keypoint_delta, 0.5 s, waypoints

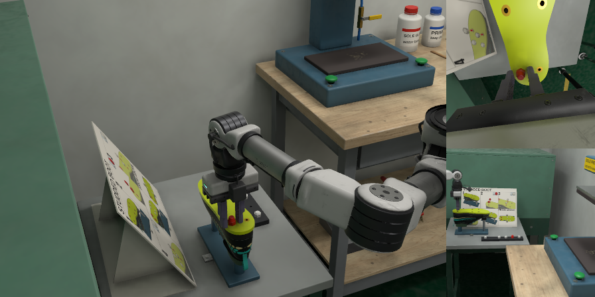R -7 757 965, 0 100 0, 91 0 42, 26. Base. Camera 1717, -2 51 86, 100 3 0

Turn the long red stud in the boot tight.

R500499500547500474453500527 B500500500
